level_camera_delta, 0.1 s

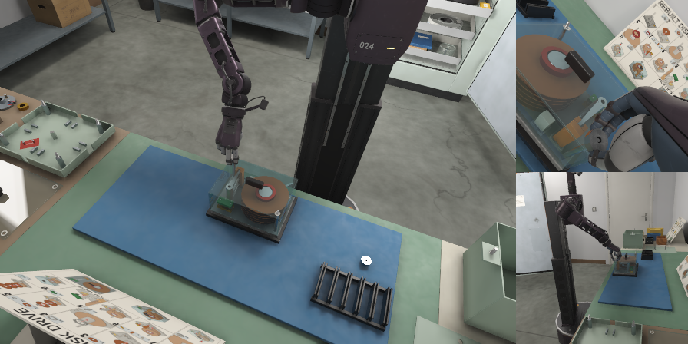R -33 671 656, 1 100 0, -18 1 -98, 16, tips 7 24 104, 20 52 105, 5 53 105, -8 36 47, -18 35 42. Base. Camera 799, 4 74 67, 100 -5 0

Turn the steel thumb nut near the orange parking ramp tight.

R501499499500509500485t516522492i497488496m499490496r500500500l501499501 B500500500
